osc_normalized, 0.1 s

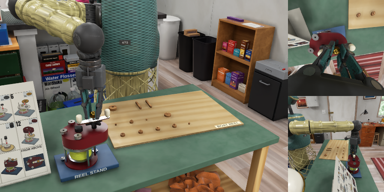R 929 -79 194, 0 0 -100, 7 100 0, 19. Camera 1755 49 631, -91 3 -42, 3 100 2

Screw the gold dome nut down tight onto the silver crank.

[0.000, -0.001, -0.009, 0.000, 0.000, 0.000, 0.85]
